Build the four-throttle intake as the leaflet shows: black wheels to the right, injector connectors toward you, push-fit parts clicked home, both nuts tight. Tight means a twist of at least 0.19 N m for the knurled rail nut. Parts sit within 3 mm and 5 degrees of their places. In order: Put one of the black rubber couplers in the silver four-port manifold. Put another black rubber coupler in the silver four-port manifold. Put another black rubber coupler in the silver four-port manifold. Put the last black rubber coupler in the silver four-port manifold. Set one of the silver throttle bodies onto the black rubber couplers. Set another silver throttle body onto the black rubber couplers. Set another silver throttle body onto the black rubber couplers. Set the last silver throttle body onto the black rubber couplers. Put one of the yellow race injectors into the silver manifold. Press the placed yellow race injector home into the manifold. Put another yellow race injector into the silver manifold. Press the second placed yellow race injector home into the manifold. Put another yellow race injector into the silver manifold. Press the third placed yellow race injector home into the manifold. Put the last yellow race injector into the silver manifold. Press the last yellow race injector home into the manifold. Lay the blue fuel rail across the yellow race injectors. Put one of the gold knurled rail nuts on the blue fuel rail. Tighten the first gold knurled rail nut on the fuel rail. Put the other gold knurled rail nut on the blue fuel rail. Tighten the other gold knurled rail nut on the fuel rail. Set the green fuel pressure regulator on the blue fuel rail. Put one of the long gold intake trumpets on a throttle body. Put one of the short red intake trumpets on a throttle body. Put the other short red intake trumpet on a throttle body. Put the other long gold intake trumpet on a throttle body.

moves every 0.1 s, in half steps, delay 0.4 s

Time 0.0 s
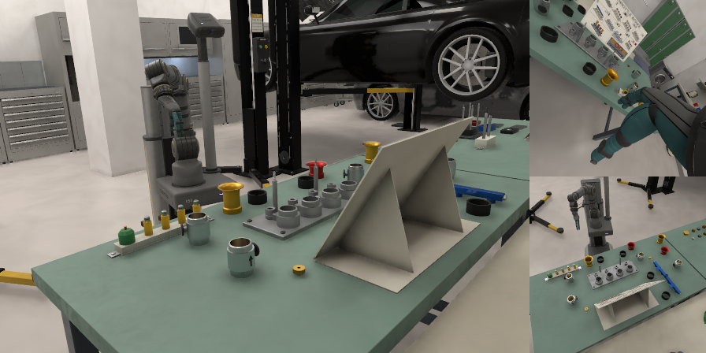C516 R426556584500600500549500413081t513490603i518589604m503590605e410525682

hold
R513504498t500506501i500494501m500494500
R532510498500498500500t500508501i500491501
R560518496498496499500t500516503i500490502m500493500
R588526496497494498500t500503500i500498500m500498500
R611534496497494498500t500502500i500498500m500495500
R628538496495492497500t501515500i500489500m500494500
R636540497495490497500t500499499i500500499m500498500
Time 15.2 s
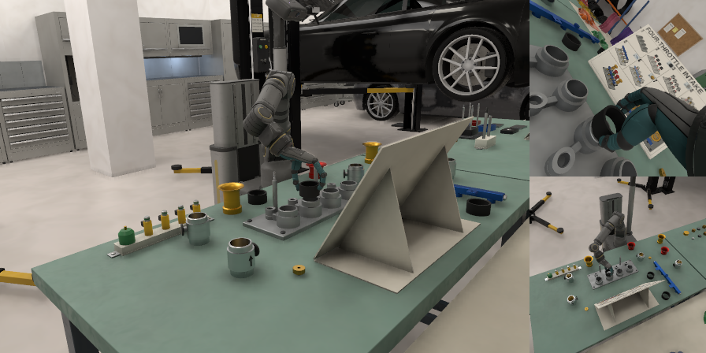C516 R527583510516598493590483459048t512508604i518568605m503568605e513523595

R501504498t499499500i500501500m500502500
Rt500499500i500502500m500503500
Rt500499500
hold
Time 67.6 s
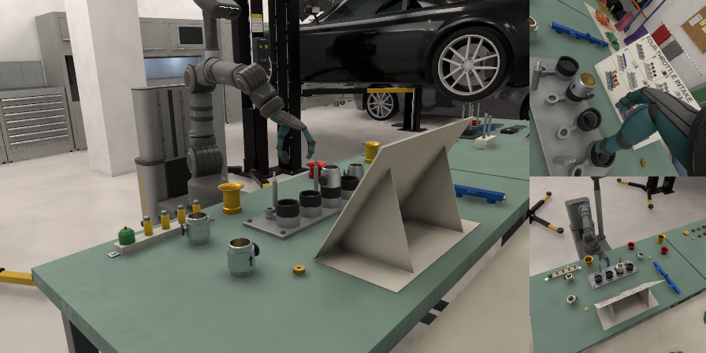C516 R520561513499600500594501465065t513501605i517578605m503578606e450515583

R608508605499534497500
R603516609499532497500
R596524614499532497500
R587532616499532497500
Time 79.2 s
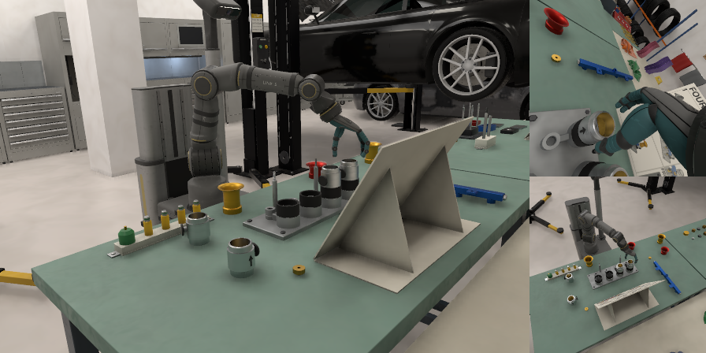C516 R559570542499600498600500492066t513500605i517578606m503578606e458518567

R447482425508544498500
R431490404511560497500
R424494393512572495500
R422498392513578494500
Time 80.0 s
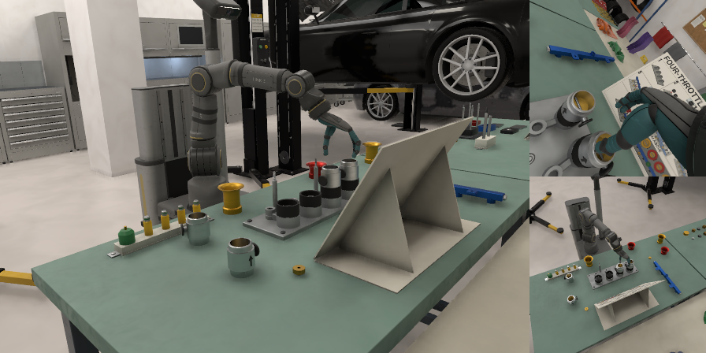C516 R549566528501600504592500461066t513500605i517578606m503578606e456516574

R433502409507582488500
R433504412505582487500
R437506414504582486500
R436508416502582485500
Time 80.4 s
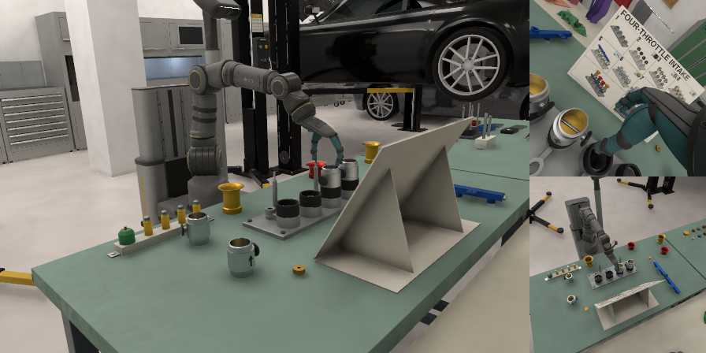C516 R537566512509599509567500426066t513500605i517578606m503578606e455516577

R437508417502580485500
R437510417499580486500
R437512417497582485500
R437516417495582485500
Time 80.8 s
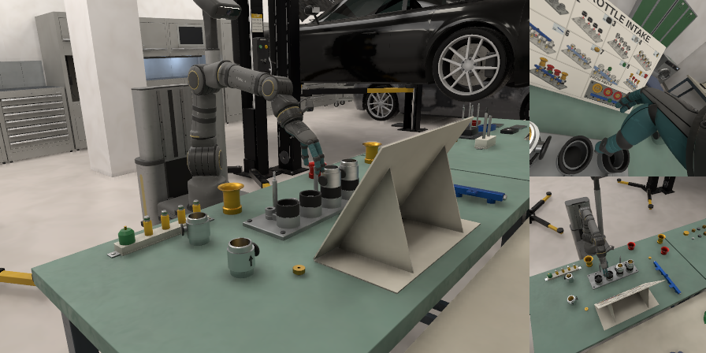C516 R527567498519598506529501404066t513500605i517578606m503578606e454516576

R437518417495582485500e498514441
R438520415492582486500
R437520414491582488500
R436522411490582489500
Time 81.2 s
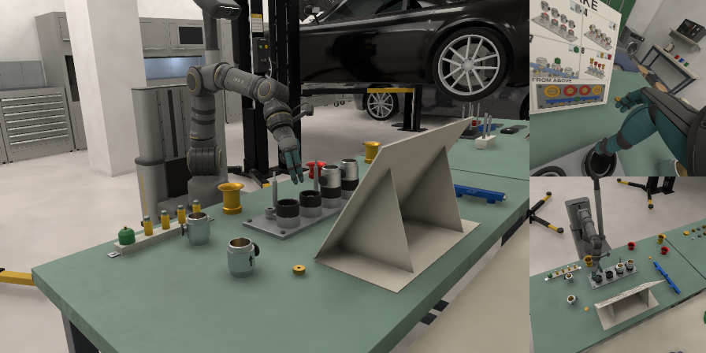C516 R517568485528596497485501401066t513500605i517578606m503578606e454516571

R435524409488582488500
R433526405487582490500
R430528401486580492500
R429530400487576495500
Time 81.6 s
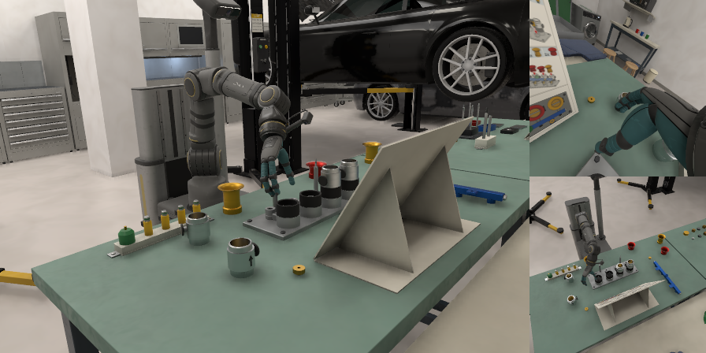C516 R507571471530593481444501417066t513500605i517578606m503578606e454519561

R429534403486570496500
R443540420489556498500
R457542442491542499500
R475532467493526500500
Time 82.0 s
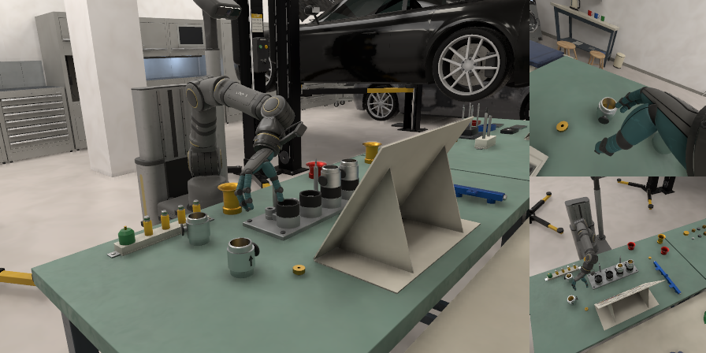C516 R497575456523590463414501449066t513500605i517578606m503578606e457525548

R489518484
hold
hold
hold
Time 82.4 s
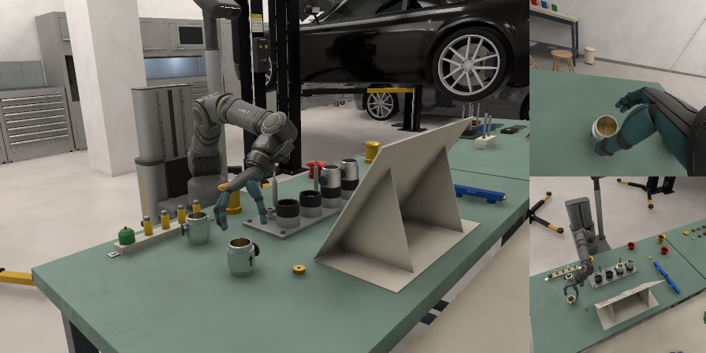C516 R486581442510588453402501481066t513500605i517578606m503578606e463537536

hold
R500500500
hold
R502502501
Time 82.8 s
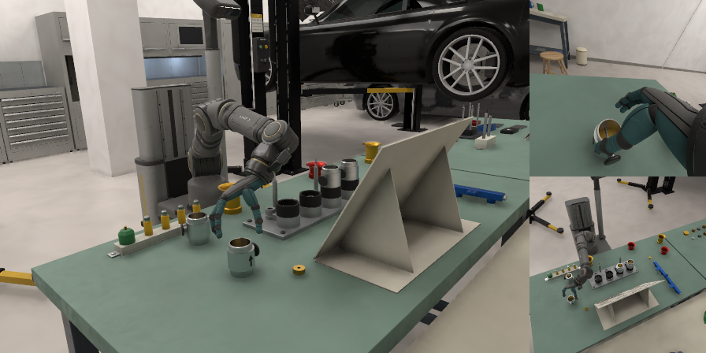C516 R485583440507587450401500486066t513500605i517578606m503578606e464539535

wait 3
R502508501500502500500
R503516499
R503528499502504501500
R503538499e497514489
R502546501
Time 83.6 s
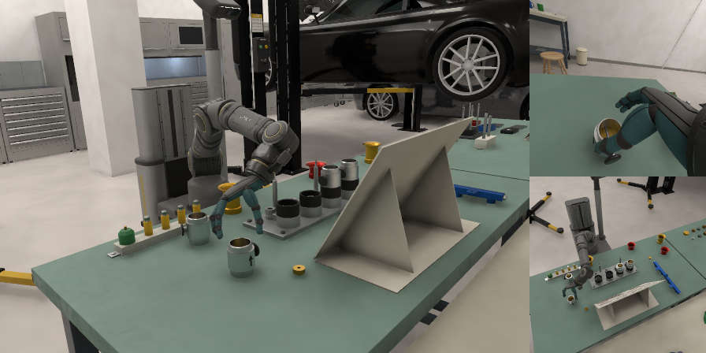C516 R485583440507587450401500486066t513500605i517578606m503578606e464539535

R500546500500500500500t500502500i500499500m500498500
R500538500t500504500i500496500m500496500
R500524500
R500514500t500504500i500496500m500495500
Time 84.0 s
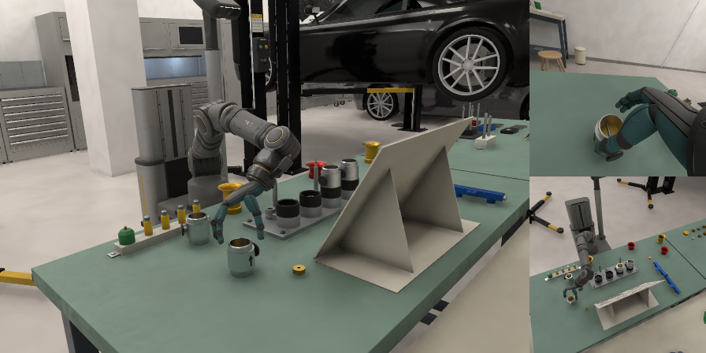C516 R486587440506587451401500488066t513500605i517578606m503578606e465541534

Rt500504500i500496500m500495500
Rt500504500i500496500m500495500
Rt500504500i500501500m500495500
Rt500504500m500500499
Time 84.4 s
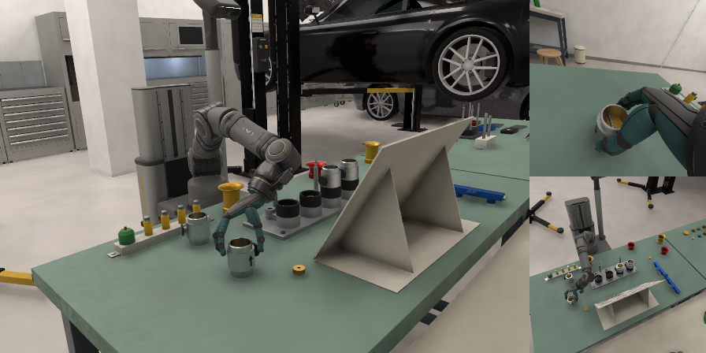C516 R486593440506587451401500488060t513503605i517575606m503575606e465542532

Rt500504500
Rt500505500i500496500m500497499
Rt501519498i500486499m500491499
Rt502533492i500477497m500486498
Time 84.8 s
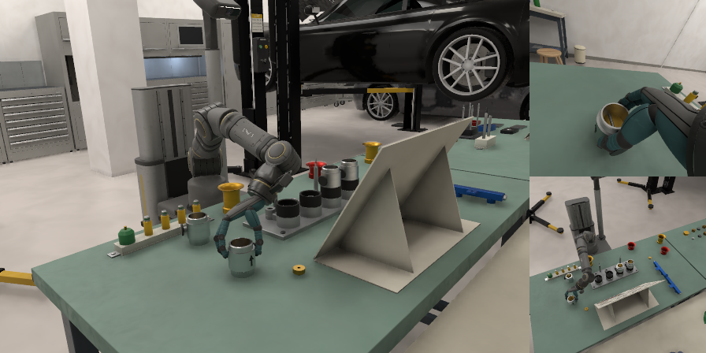C516 R486594440506587451401500488052t513507605i517573606m503571606e464542532

Rt503537489i500477496m500485497
Rt503538488i499476495m501484496
Ri499476495m501483496
R499496502
R496482507500492500500
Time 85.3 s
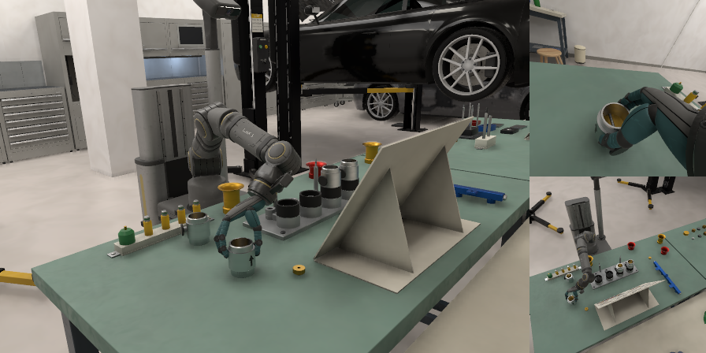C516 R486594440506587451401500488047t513511605i518570606m503570605e465542532

R494466515500482500500
R487448534500464500500
R481440556500448500500
R475440571500434500500
R474444580500428500500
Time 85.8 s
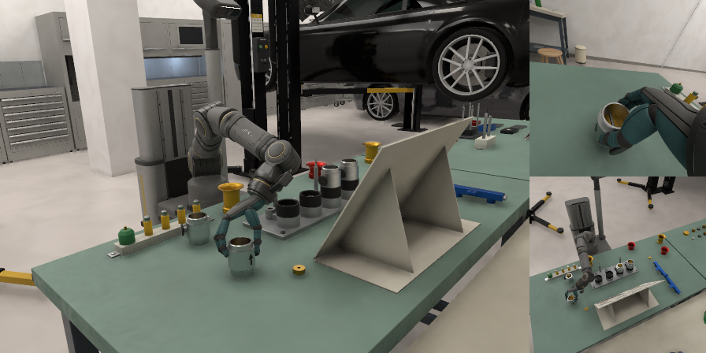C516 R485593441507587451401500486047t513511605i518570605m503570605e464541533

R474450580500424500500
R478456577502422501500
R483460573502422501500
R488462567502424501500
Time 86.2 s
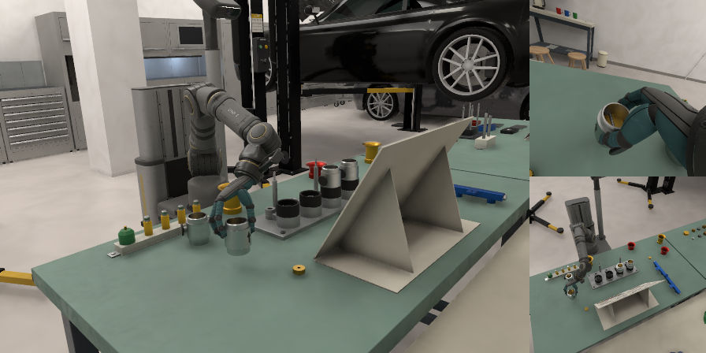C516 R483584449520587454409500459046t513511605i518570605m503570605e456528544

R497464561500426500500
R504466556498428499500
R513468554498428499500
R520470553497426498500
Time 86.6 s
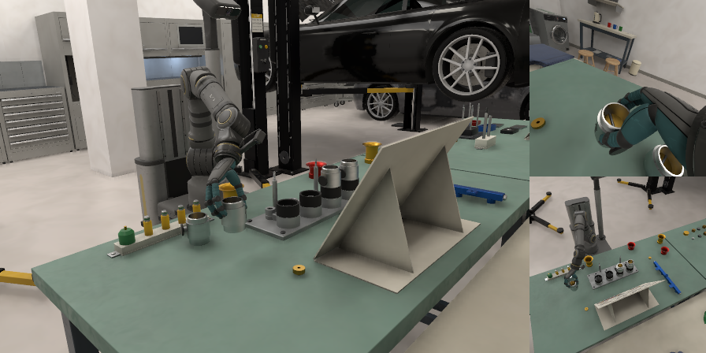C516 R481578462537587468434501425046t513511605i518570605m503570605e450517565

R532472551497422498500
R541476549498418496500
R549480547499418497500
R553484545499418497500
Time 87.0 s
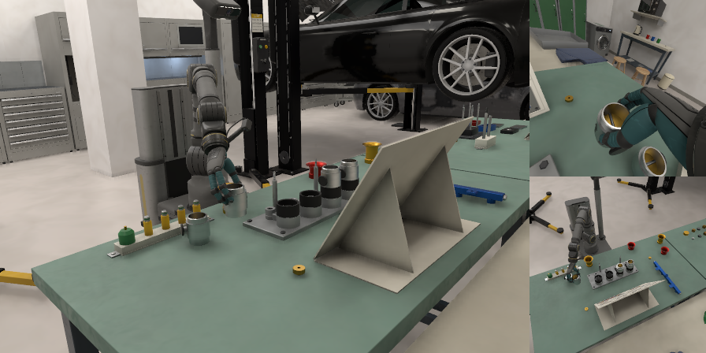C516 R481574472546587485467501406046t513511605i518570605m503570605e452515578

R558488543501418498500
R561492543501418498500
R565494540501418498500
R565496540502418497500
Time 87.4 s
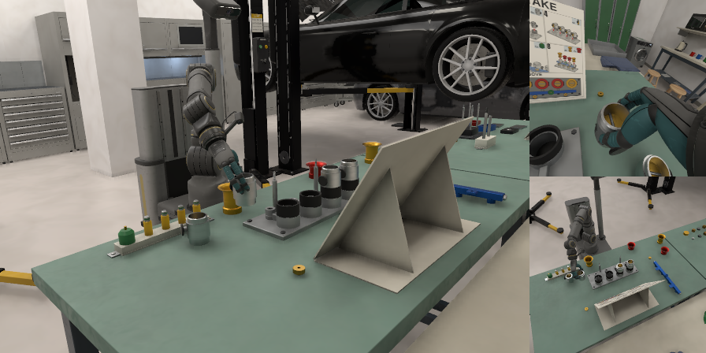C516 R487571481549587504509500400046t513511605i519570605m503570605e451515581

R567496539502418497500
R569498540501420498500
R571498544501420498500
R573498545501420498500e501524427
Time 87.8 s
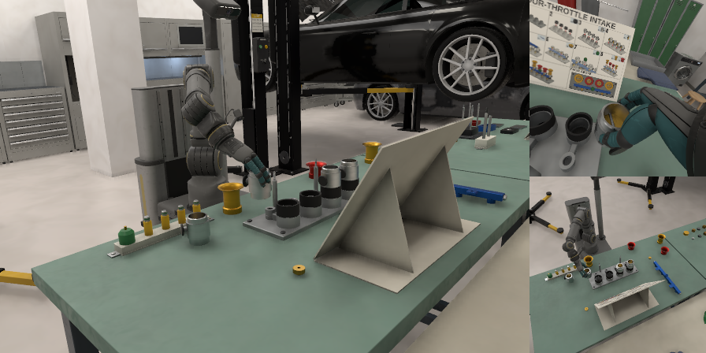C516 R496570488542587524550500413046t513511605i519570605m503570605e450515575

R576498549501420498500
R577498550501422498500
R581502552501424498500
R583506556500426500500
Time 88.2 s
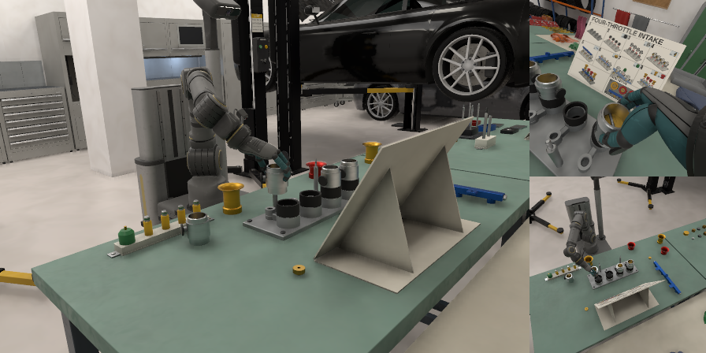C516 R507570495528587541582500443046t513511605i518570605m503570605e450518565

R574514548500438500500
R557522538500450500500
R535522523501468498500
R518514513
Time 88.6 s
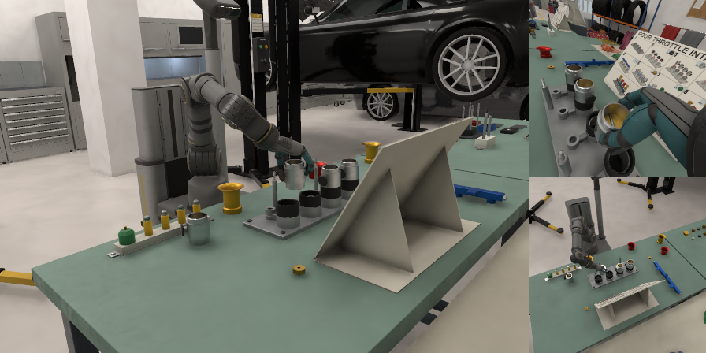C516 R518570504509587549598500482046t513511605i518570605m503570605e451522553

hold
hold
hold
hold
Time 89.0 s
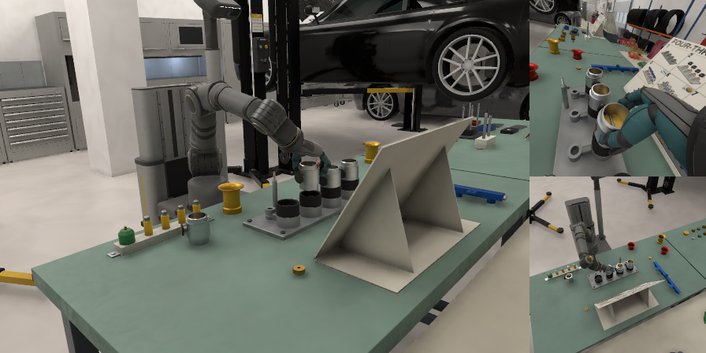C516 R527573509496587550600500509046t513511605i518570605m503570605e457528545

R500500500
R500504500497500501500
R502508501493498500500
R502512501
R502512501493498500500
R500512500
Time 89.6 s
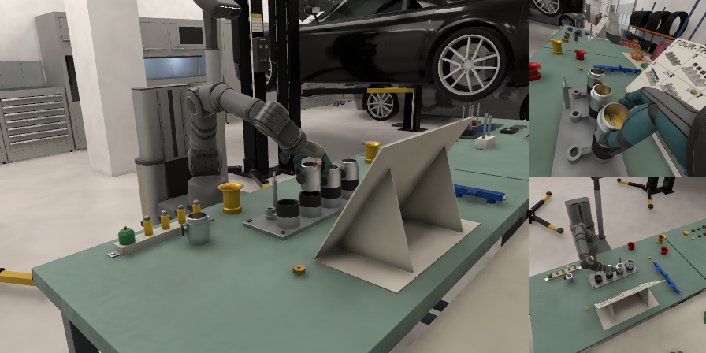C516 R527573510495587550599499510046t513511605i518570605m503570605e457528544

R500514500
R498514499
R499514497
R498514499
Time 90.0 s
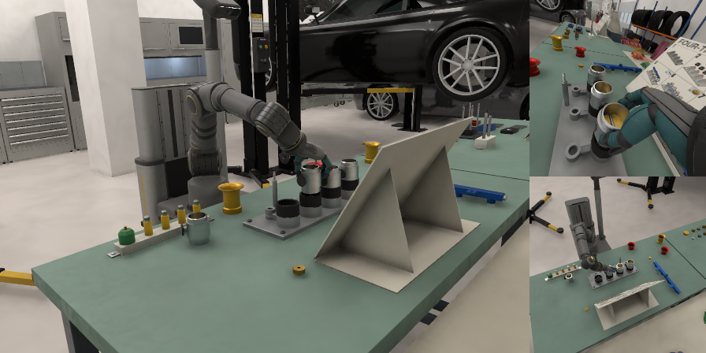C516 R527575510495588547599500511046t513511605i518570605m503570605e458528545

R500514500
R500512500
R500512500
R500512500
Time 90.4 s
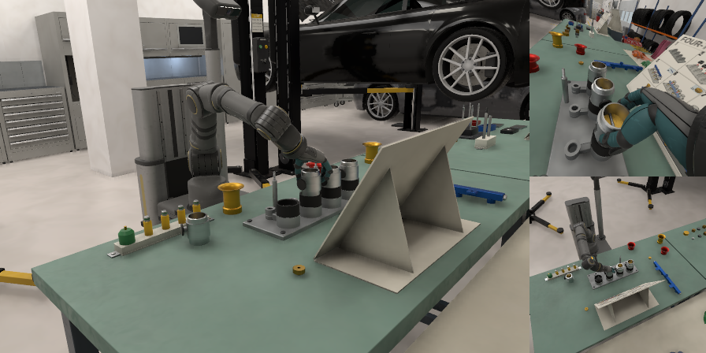C516 R527578510494589546599500511046t513511605i519570605m503570605e457528545

R500514500
R500518500
R500522500
R500526500
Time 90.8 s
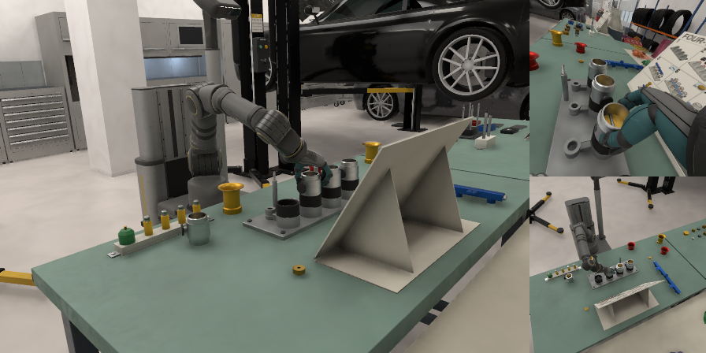C516 R527580510494589546599500511046t513511605i518569605m503570605e457528544

R500528500
R500530500
R502500497500500500500
R501496498
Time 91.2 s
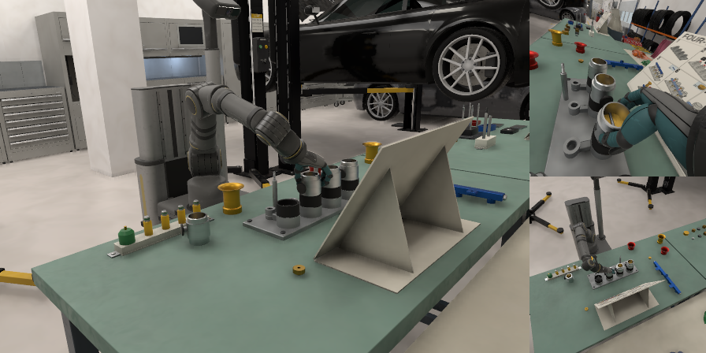C516 R527581510495589546599500511046t514510605i519569605m504569605e458528544

R501496498
hold
hold
hold
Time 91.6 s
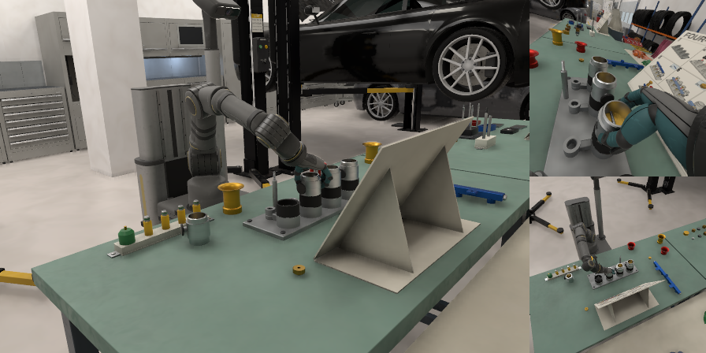C516 R527582510495589546599499512046t515510605i520568605m504569605e458529544

R501494498501500503500
R501492498
R499490497
hold
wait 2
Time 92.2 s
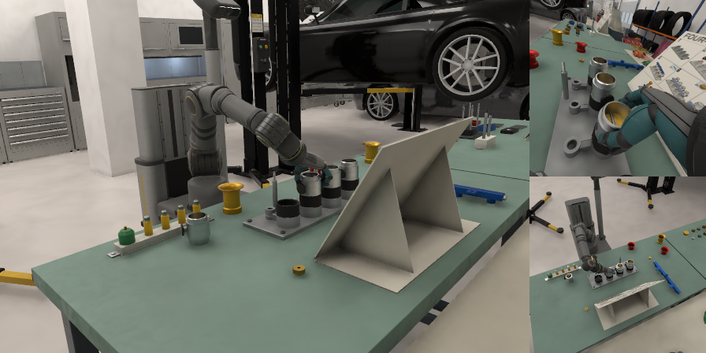C516 R527581510495589546599500512046t514510605i519568605m503569605e457528544

R499496497t501520497i499488499m500492499
Rt501500500i500499500m500499500
Rt500499500i500501500m500501500
Rt500499500i500501500m500502500
Rt500499500i500502500m500502500
R500496500t500498500i500502500m500502500
R500484500t499491499i499508500m500508500
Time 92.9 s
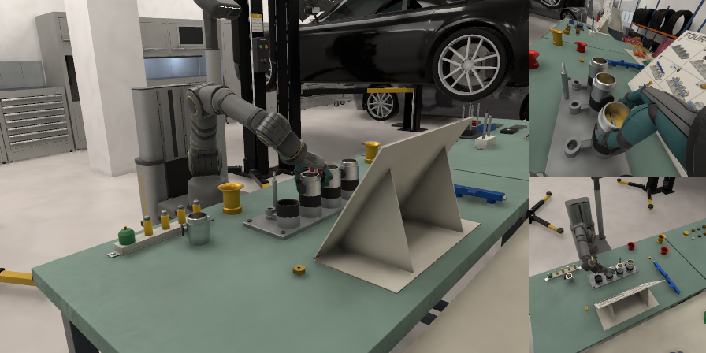C516 R527581510494589546599500512049t514509605i519569605m503570605e458528544

R500468500i499511499m500510500
R500450500t499494500i499507500m501507500
R500440500i499501500m501501500
R500450500t499500500m500498500
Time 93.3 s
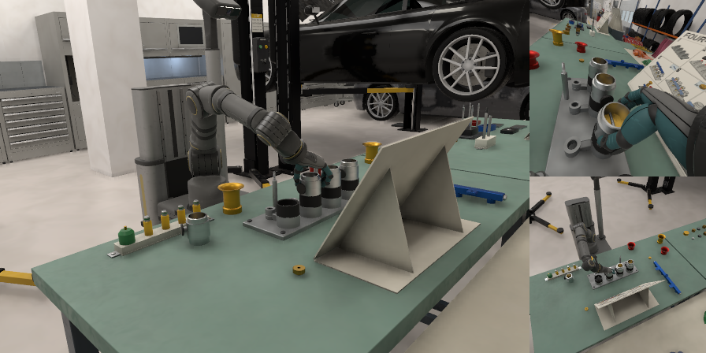C516 R527581510494589546599501512053t514507605i519572605m503573605e458528544

Rt500501500
Ri500499500
Rm500499500
hold
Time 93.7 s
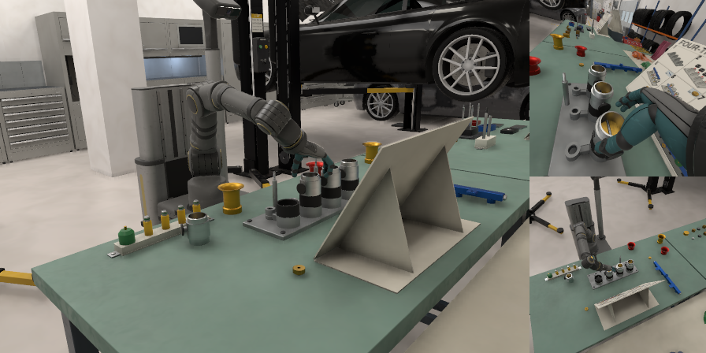C516 R527573510494589546599500512068t513499605i518580605m504580605e458528545

hold
R490488494498502499500
R477480489498504499500
R452476479494508499500
R429480470489512498500
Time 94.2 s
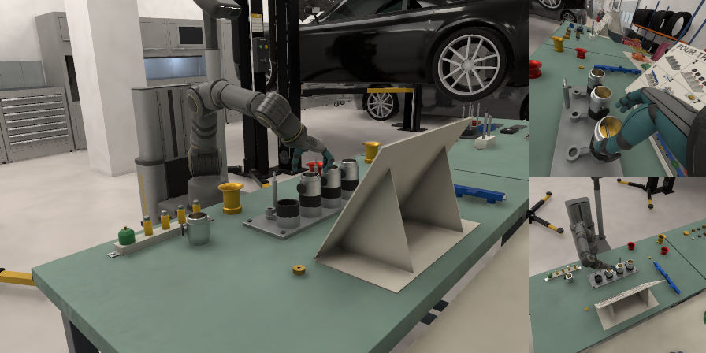C516 R527571510494589546599501512066t513500604i518578605m503578605e458528545

R405488461484518500500
R388494453479522500500
R377500449477526500500
R371504447476528502500
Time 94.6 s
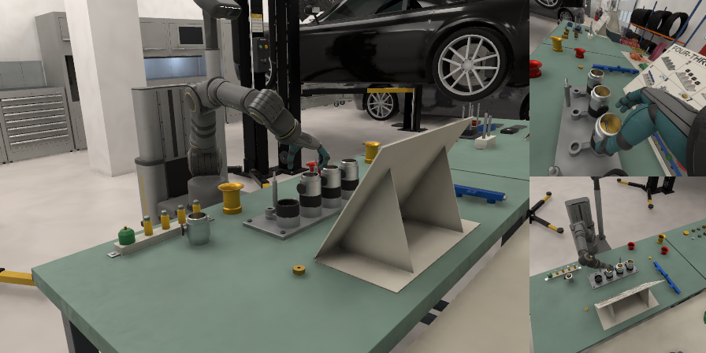C516 R523568508496590544600500509066t513500604i518578605m503578605e457527546

R371510447475530504500
R371514447472530504500
R373520448472530504500
R373526448473530507500
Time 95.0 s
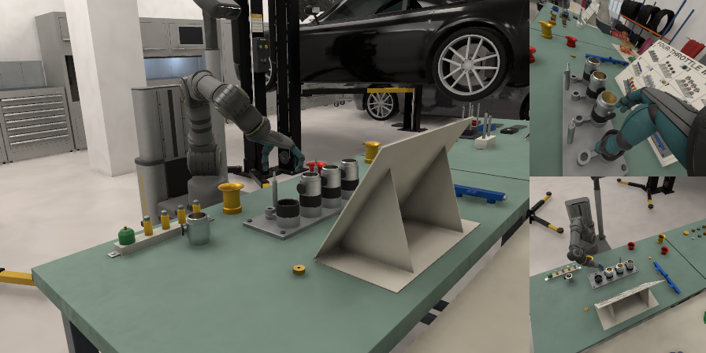C516 R506567501501594534600500497066t513500604i518578605m503578605e451522553

R375532448474530508500
R377536449474528508500
R385540451477524507500
R395542457482520508500
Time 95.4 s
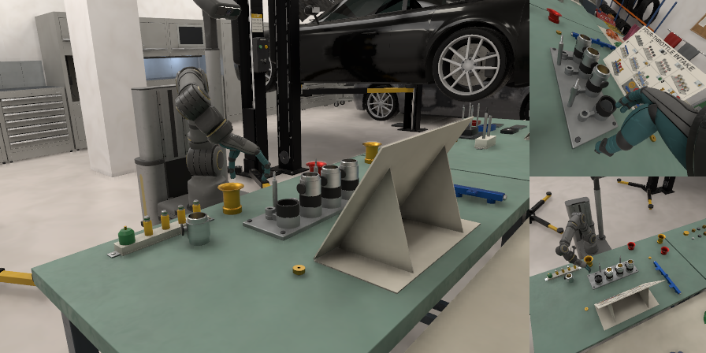C516 R486570492504598520598500481066t513500604i518578605m503578605e447519561

R418544466487516506500
R442544476490512506500
R469532486
hold
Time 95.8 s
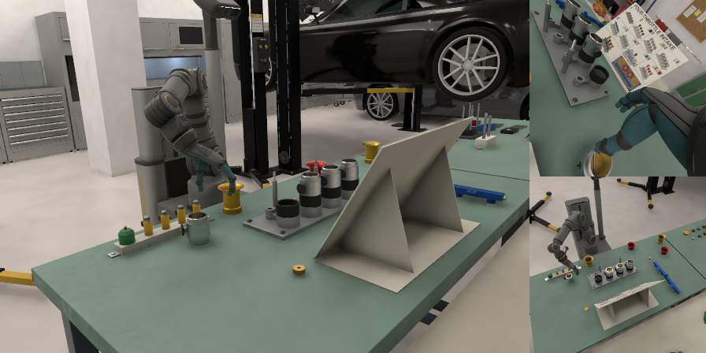C516 R467576484503600506594500466066t513500604i518578605m503578605e444518564

R495508497
hold
hold
hold
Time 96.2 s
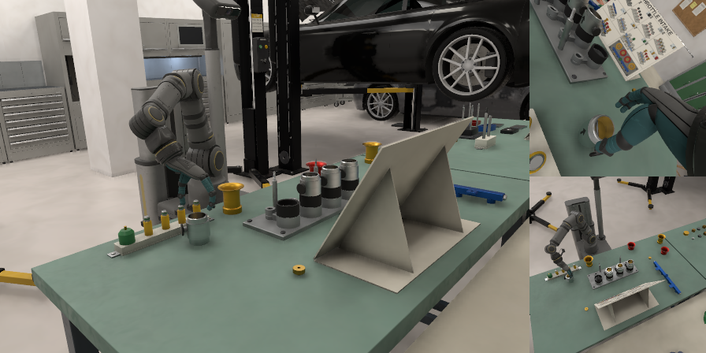C516 R458582480500600501592500461066t513500604i518578605m503578605e442518563

R501508498
R503516499
R503530499500498500500
R503540499
R503546499
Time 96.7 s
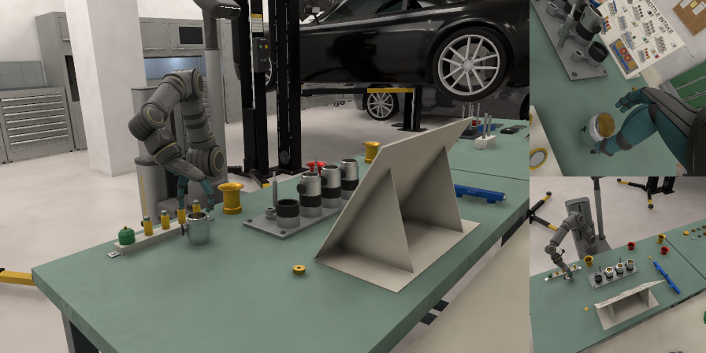C516 R457583480500600500592500460066t513500604i518578605m503578605e442519562

R501548498t500503500i500498500m500497500
R501538498t500506500i500496500m500495500
R500526500i500495500m500495500
R500514500t500505500i500495500m500495500
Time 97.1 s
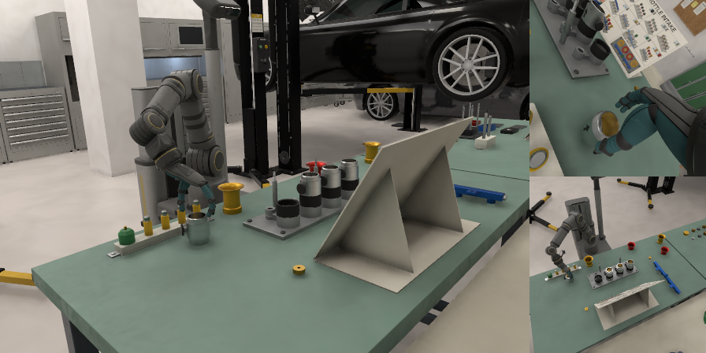C516 R457586479500600500592500461066t513500604i518578605m503578605e442519561

Rt500505500i500495500m500495500
Rt500505500i500495500m500495500
Rt500505500i500501500m501500500
Rt500506500i500497500m500498500
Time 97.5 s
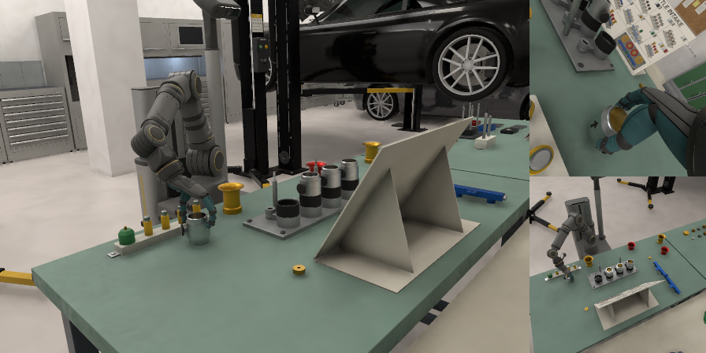C516 R458593479500600500592500461058t513504604i518575605m503574605e441520559

Rt501520498i500487499m500493499
Rt502533492i499477496m500487497
Rt503537489i499475495m500486497
Rt503538488i499474494m500484496
hold
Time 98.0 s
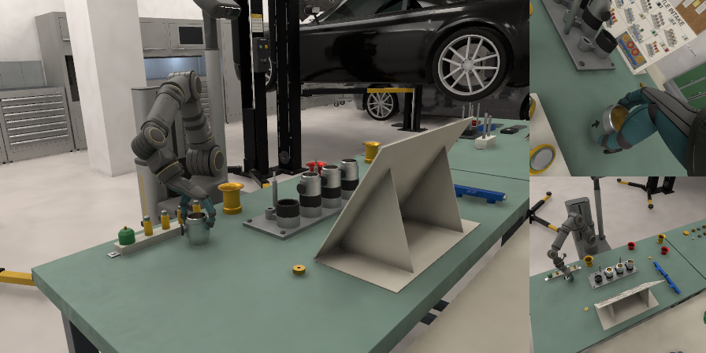C516 R457594479500600500592500461050t513509604i518572605m504571605e441520559

hold
hold
R509482501500498500500
R519462504500496500500
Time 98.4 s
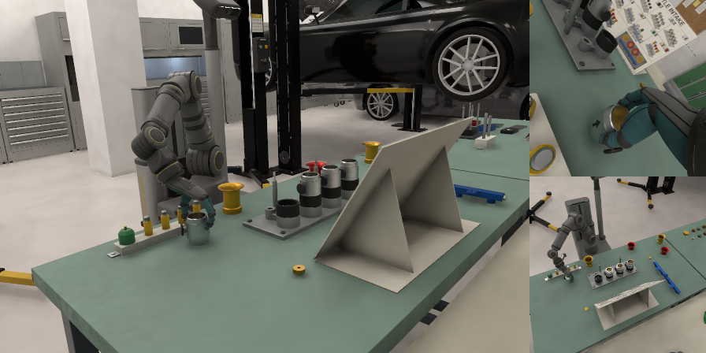C516 R457594479500600500592500461046t513511605i518569605m502570605e441520559

R544438512500488500500
R568422519500482500500
R594416525500474500500
R610414530500468500500
R624420533500462500500
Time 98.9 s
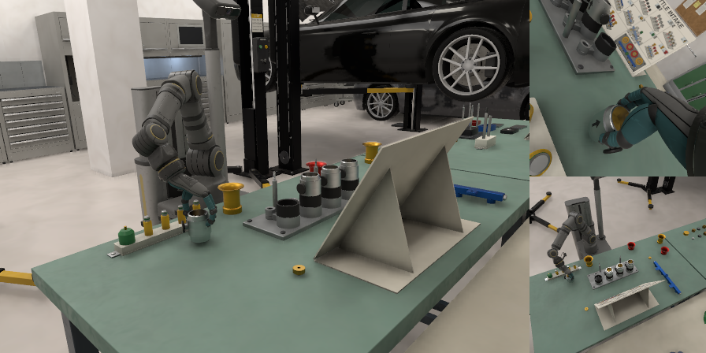C516 R459591480500600500593500462046t514511605i518569605m502570605e442519560

R631430537500460500500
R637446539500460500500
R641462541501462498500
R636482538501466498500
